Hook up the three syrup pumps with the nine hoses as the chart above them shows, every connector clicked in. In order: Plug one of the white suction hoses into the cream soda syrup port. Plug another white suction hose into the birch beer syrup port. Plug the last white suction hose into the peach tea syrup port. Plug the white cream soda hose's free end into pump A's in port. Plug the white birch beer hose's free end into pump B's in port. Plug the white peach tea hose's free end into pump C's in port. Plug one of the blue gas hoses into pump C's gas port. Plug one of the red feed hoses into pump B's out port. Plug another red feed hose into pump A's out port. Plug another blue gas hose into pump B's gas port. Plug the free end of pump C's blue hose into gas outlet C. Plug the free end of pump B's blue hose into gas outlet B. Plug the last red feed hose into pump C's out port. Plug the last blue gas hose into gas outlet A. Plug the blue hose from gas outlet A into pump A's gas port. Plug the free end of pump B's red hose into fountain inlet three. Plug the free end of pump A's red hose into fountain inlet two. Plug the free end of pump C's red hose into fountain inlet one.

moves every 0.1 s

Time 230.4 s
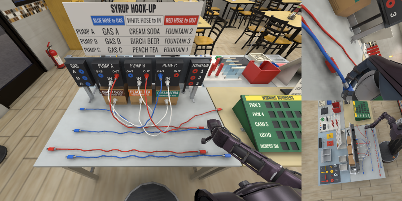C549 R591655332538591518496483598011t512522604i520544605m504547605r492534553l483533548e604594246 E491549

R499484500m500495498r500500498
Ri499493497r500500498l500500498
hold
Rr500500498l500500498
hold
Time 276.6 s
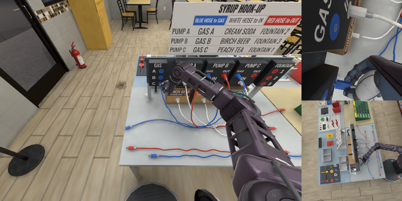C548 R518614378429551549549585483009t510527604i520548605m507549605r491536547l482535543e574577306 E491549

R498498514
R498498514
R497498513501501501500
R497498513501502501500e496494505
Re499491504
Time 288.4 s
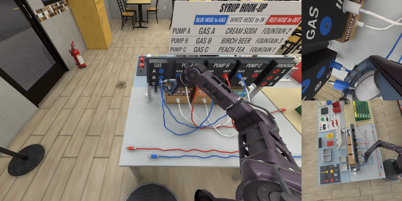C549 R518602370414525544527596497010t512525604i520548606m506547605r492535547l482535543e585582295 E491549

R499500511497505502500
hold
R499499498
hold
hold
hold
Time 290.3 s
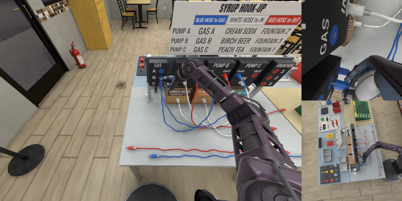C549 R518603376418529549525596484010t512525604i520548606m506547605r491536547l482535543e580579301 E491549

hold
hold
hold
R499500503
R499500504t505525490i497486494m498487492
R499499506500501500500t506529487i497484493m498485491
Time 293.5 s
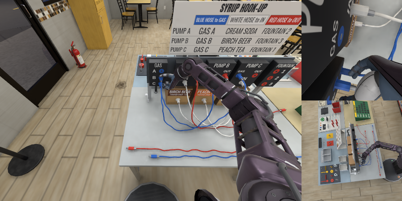C549 R518603378419531549525595482043t512511604i518566605m507568605r491535550l482534545e580575302 E491549

Ri501501500m498500500l500499504
Ri501499501m499498501r500499504
Rt501501500
Rl501500501
R506496496
R518492490501499500500
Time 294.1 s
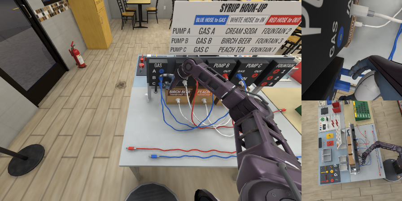C549 R519602377419531549525595482043t513511605i520567606m505567606r491534555l482533550e581575302 E491549

R522481481504495499500
R516468471510489498500
R498462465515483496500
R477466462518479494500
R460478462520478492500e506493497
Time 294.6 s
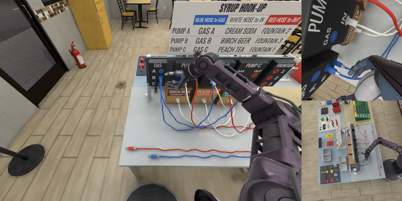C549 R521589363411527537531595505043t513511605i520567606m505567606r491534555l482533550e592570294 E491549

R452492463521479490500
R454507463521481489500
R460520462522482488500
R466532463522482487500
R472541467521482485500
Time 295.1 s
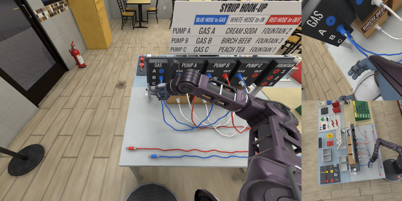C549 R501594344409536518540576551043t513511605i520567606m505567606r491534555l482533550e590574295 E491549

R474546472520483484500
R474550474521484483500
R474551473521485483500e481530498
R476551470520485482500e479529497
R478548466519485481500
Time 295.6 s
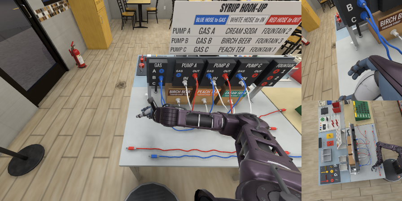C549 R489617332417555510539544581043t513511605i520567606m505567606r491534555l482533550e581589294 E491549

R480545461519485480500
R483539457518485480500
R487534456517485480500e477523493
R491529459516486479500e483531478
R498523467515487480500e492540458
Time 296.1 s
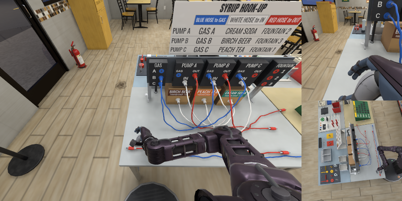C549 R482640310441579512520500598043t513511605i520567606m505567606r491534555l482533550e570604289 E491549

R502522474513488482500e498538450
R502524485510490486500e500526460
R500525493507493490500e498516472
R499517499e499508485
hold
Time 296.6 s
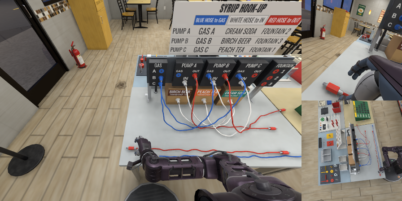C549 R483651303457589517504483598043t513511605i520567606m505567606r491534555l482533550e569616272 E491549

R499500500500500500500
hold
R499500500t500502500i500497500m500497500
R496505501t500505500i500495500m500494500e497504496
R492513503i500495500e492508489
R489518503t500505500i500494500m500494500e490509489
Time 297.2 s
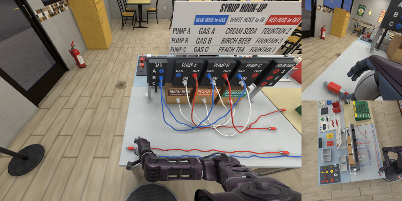C549 R482653303457589517504483598035t513515605i520563606m505562606r491534555l482533550e568618270 E491549

R490519503t500504500i500494500m500494500
R492516503t500504500i500494500m500494500
R494513502t500504500i500493500m500494500
R496507501t500505500i500493500m500494500
R498503500t500505500i500493500m500494500
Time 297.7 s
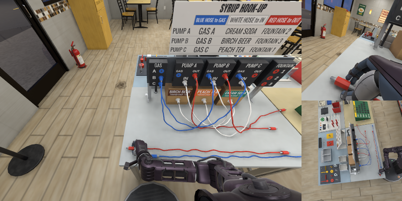C549 R478661305457589517504483598019t513521605i520553606m505553606r491534555l482533550e564620268 E491549

Rt499505500i500493500m500494500
Rt499505500i500498500m500494500
Rt499500500i500499499m500494500
Rt500504499i500494499m500498499
Rt500511497i499491498m499496497r500500499l500500499
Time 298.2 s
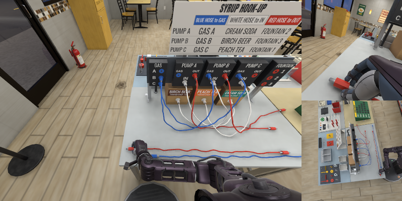C549 R478661305457589517504483598012t513523605i520550606m506547607r491534555l482533550e564620268 E491549

Rt501519494i498489496m499493495r500500497l500500498
Rt501521493i497488495m499492495
R499497500l501500498
R499484500500499500500t502520493m500493496r500500498l501501498
R501469503500497500500r500500498
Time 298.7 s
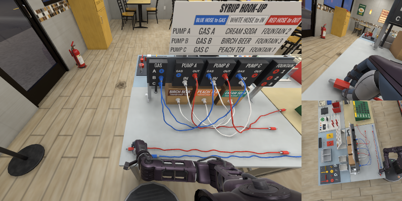C549 R478660305457589517504483598010t512525605i520548606m505546605r491534552l482533547e564620268 E491549

R505456509499493501500e515484522
R509451517498490501500m499492496r500500498l500500498e522475531
R516452530498489502500e528465536
R520456540497490502500
R524458544497493502500r500501498l500501499
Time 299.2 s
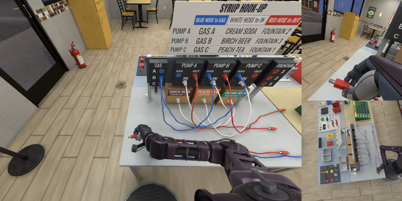C549 R483638313453588509491485598010t512525605i520548606m505547605r492534550l482533544e575606282 E491549

R525457543497496501500
R526456539498499501500
R528453535498501502500
R530452530498503502500e524459509
R531450527497505502500t504519493r500501499l500501499
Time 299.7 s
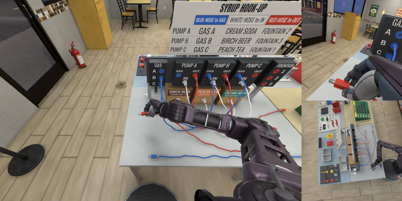C549 R497616333450587503487489599010t512525605i520548606m505547605r492535548l482534544e588586290 E491549

R531448525497507501500
R530449524498510501500
R530450525498513501500
R528454526498514502500
R524460525498514502500e504478504
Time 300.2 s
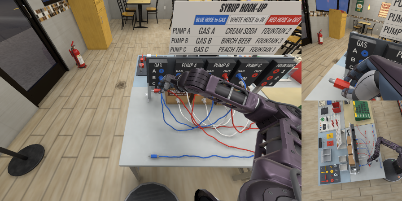C549 R514588348449585509506493600010t513525604i520548606m505547605r492535547l482535543e594571292 E491549

R518469521498512501500e502479505
R510482512499507500500
hold
hold
hold
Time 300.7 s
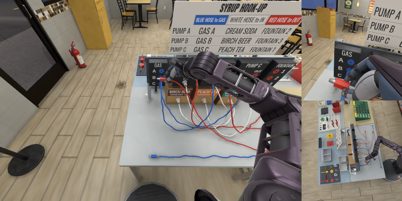C549 R519580354449585513517495598010t513525604i520548606m505547605r492535547l482535543e595565293 E491549

hold
hold
B499496500
B498488500
B497478500
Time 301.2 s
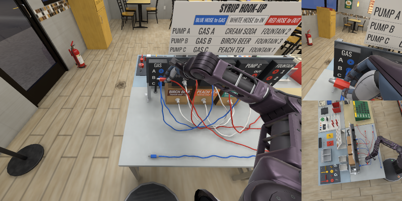C549 R520580354449585513517495598010t513525604i520548606m505547605r492535547l482535543e596565293 E491549

B496470499
B495462499
B493455499
B493450500
B492445499
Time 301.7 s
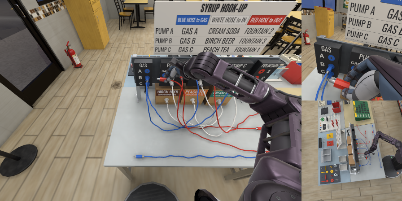C549 R520580354449585513517495598010t513525604i520548606m505547605r492535547l482535543e595565293 E491549

B492441499
Ri497488495m500493497r500501499 B491437499
B491437499
R498499499 B490436499
B491439499
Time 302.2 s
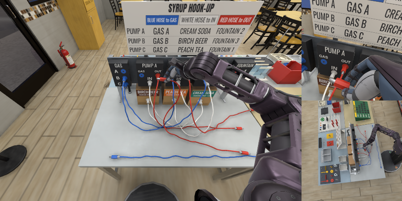C549 R519580354449585513517495598010t513525604i520549606m505547605r492536547l482535543e594565293 E491549

B491441499
B492445499
B493450499
B494456499
B495464500
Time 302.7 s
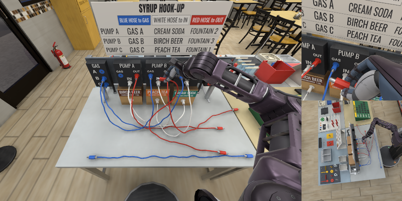C549 R519580354449585513517495598010t513525604i520549606m505547605r492536547l482535543e594565294 E491549

B496473500
B497482500
B498491500
hold
hold
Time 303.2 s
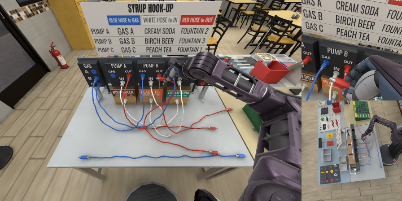C549 R518580354449585513517495598010t514525604i520549606m505547605r492536547l482535543e594565294 E491549

hold
hold
hold
hold
hold
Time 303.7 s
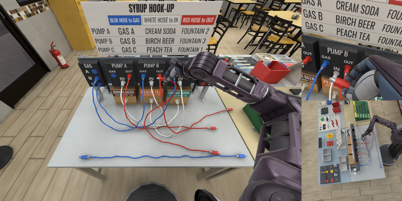C549 R519580354449585513517495598010t514525604i520549606m505547605r492536547l482535543e594565293 E491549

R501500499499500501500
R512500501492502507500t501519494
R526501503485504514500
R537501505480508518500
R541501504477511518500
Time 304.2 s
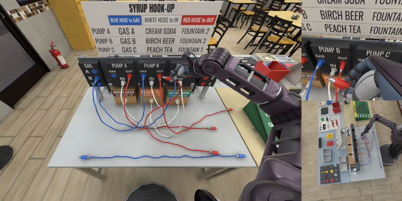C549 R526580354439579504521511597010t513525605i519548606m505547605r492536547l482535543e600564288 E491549

R539503504476513517500
R535506503477515515500
R532510503477517514500
R529513503478519513500
R526516503478521513500
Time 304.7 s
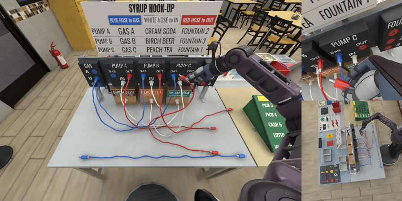C549 R544583356418557495534556576010t513525605i519548606m505547605r492536547l482535543e604563282 E491549

R523517502479522513500
R520519502481522512500
R517520502482523511500
R514520504483524511500
R511519506483525512500
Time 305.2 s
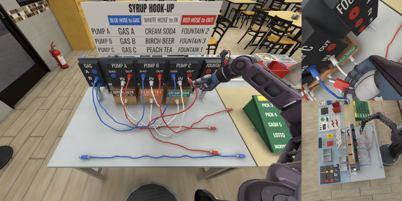C549 R555593359408537516540586532010t512525605i519548606m505547605r492536547l482535543e606565279 E491549

R506516511484525513500
R502512517485525512500t503520493
R499507522489521510500e491504513
R498502523492515507500
R499500516496509504500
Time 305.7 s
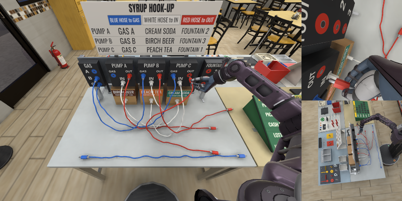C549 R557598369414526543527596498010t512525605i519548606m505547605r492536547l482535543e602567283 E491549

hold
hold
hold
hold
R500500503496499500500
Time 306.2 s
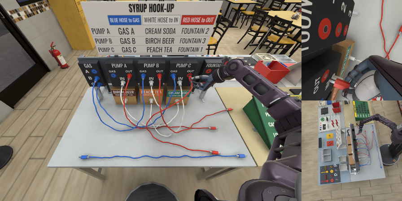C549 R557598370415525546526596496010t512525605i519548606m505547605r492536547l482535543e601568285 E491549

R501500505494498500500
R500500506495498500500
R499500505
R499499504
R499499504
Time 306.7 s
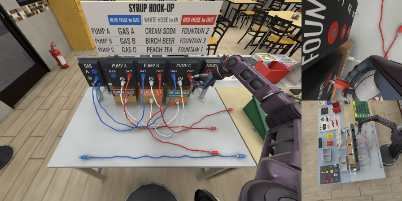C549 R558598373414528542526596490010t512525605i519548606m505547605r492536547l482535543e598568289 E491549

R500499506
R500499507
R499499506500500500500t505520493
hold
hold
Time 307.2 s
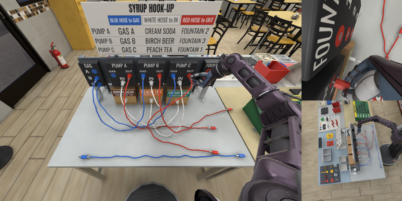C549 R558598376414528542526596490010t512525604i519548606m505547605r492536547l482535543e595568292 E491549

hold
hold
R498500503t505523491i498486495m499491495
R498500504t506531485i497482492m499486492r500500501
R498499506500501500500t506532485
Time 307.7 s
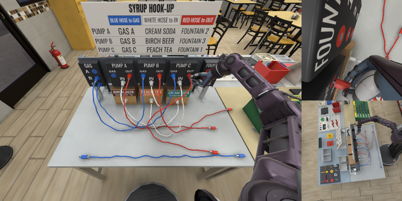C549 R558598376414528542526596490009t511526604i520548606m503547605r492536547l482535543e595568293 E491549

R498499507499501500500i496481491
R498499509e494494508
R497499510498501500500e493492509
R497499511t510532485r500500499e493493509
R497499512499501500500e493494508
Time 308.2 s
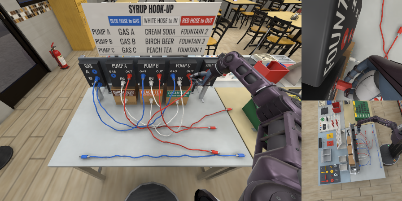C548 R558598379414529542526596487008t509527604i520547606m501547605r492536547l482535543e593566296 E491549

R496499512499501500500t507531485i496483492m503485491
R496500510
R497499509499501500500
R497499510e496494505
R497499506502501500500e504494497
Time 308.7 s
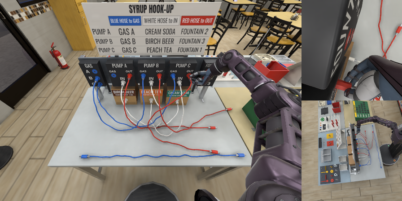C548 R558598380414531541527595483008t509527604i520548606m505549605r492536547l482535543e591564299 E491549

R497499501504501501500e510497492
R497500499504500501500
R498500498
R497499498502500500500
hold
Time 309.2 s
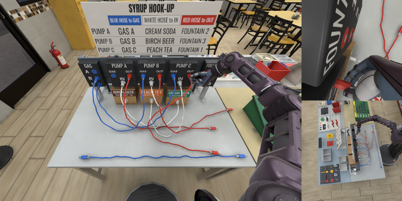C549 R558598377414529543526596487009t511527604i521548606m506549605r492536547l482535543e595563293 E491549

hold
Rt503524490i496486494m498487494
Rt501508498i499495499m499496499
R498499499t500499500i500501500m500501500
Rt500497500i501503500m501503500
Rt500495499i500505499m501505499
Rt501485499i500517498m500518499r500499504l500499503
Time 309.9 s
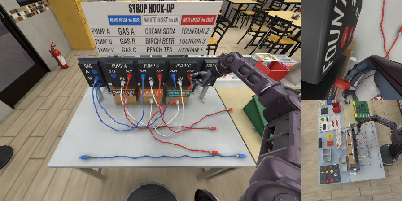C549 R558598377414529543526596488016t511523604i521552606m506552605r492536547l482535543e595563293 E491549

Rt501487500i499519498m500521498r500499503
Rt501491501i499512500m499513500r500498506l501498505
Rt501498501i499503501m499503501r500500503l500500503
Rm499498501r500500503l500500502
Rr500500502l500500501
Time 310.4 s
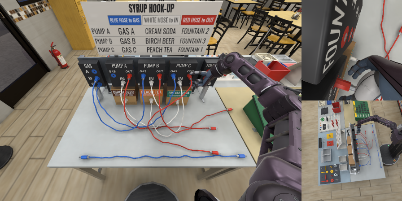C549 R558598377414528543526596488044t512511605i520568606m505568605r492535553l482534548e595563293 E491549

Rl500500501
R501499498m500499500l500500501
R512495494501499499500r500499501l501499502
R522489488502497498500
R522478481508492493500
R512470476513486488500
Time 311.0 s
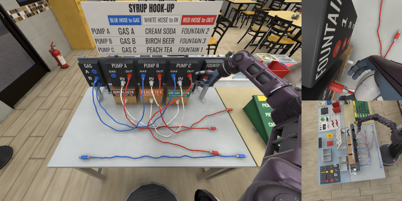C549 R564596374414529541528596490043t512512605i520567606m505567605r492533555l482533550e600561288 E491549

R497467475517482485500
R482470477517480485500
R468476478517480485500
R458482479517481485500
R448490479515483486500e500494501
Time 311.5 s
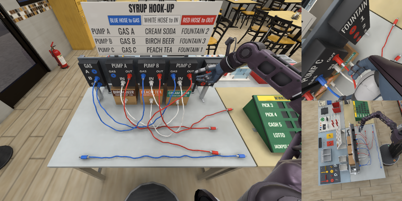C549 R555581361413545522550580533043t512512605i520567606m505567605r492533555l482533550e606556281 E491549

R441495479513485488500
R444498481509489492500
R454499485505493496500
R473499491503497498500
hold
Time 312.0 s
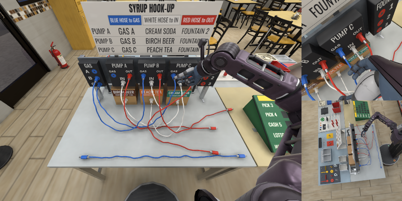C549 R532580353417553515553567553043t512512605i520567606m505567605r492533555l482533550e602556286 E491549

R498500498
hold
hold
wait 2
R499499500
hold
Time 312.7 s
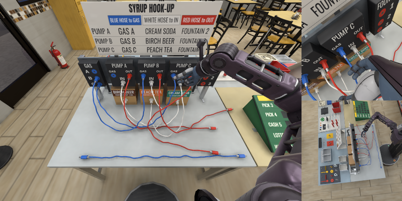C549 R532580353417553515552567553043t512512605i520567606m505567605r492533555l482533550e602556286 E491549

R498500500
R498500499
hold
hold
B500503500
B502511500
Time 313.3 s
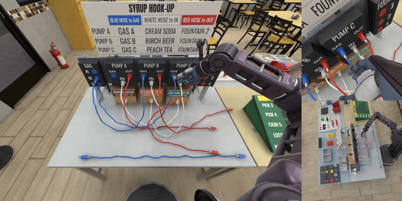C549 R531580353417553515552567553043t512512605i520567606m505567605r492533555l482533550e602556286 E491549

B503523500
B505535500
B507547500
B508555499
B509562499
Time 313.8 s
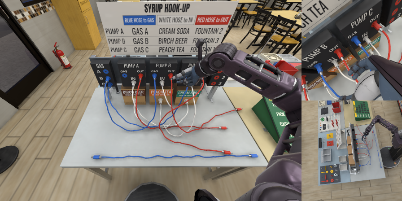C549 R530580353417553515552567553043t512512605i520567606m505567605r492533555l482533550e601556287 E491549

B509566500
B510567500
B510567500
B509563499
B508557500
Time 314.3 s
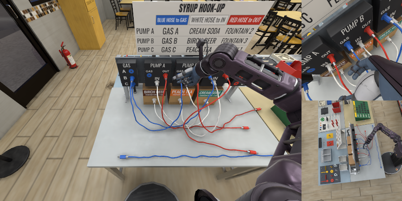C549 R531580353417553515553567553043t512512605i520567606m505567605r492533555l482533550e603556286 E491549

B507549500
B506539500
B504527500
B502515500
hold
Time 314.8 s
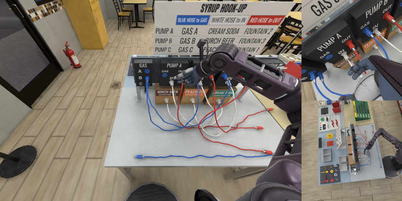C549 R532580353417554515553566553043t512512605i520567606m505567605r492533555l482533550e604556286 E491549

hold
hold
hold
hold
hold
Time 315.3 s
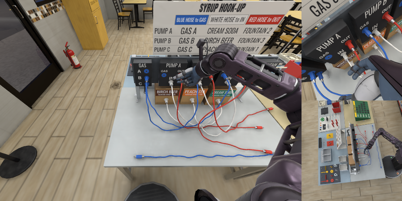C549 R531580353417553515552567553043t512512605i520567606m505567605r492533555l482533550e602556286 E491549

hold
hold
R492508489499496497500
R484518477498492493500
R477529466499488490500
